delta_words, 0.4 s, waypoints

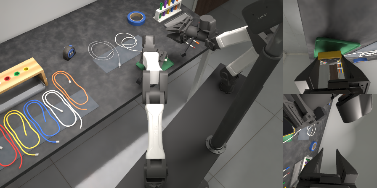R 184 904 1036, -81 20 55, -25 -97 -2, 40. L 123 1086 977, 30 73 62, -90 0 43, 65. Camera 1126, 5 81 59, 100 -6 0

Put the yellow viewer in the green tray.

R right 0 L left 1 down 1 away 2 tipaway 1 close 10
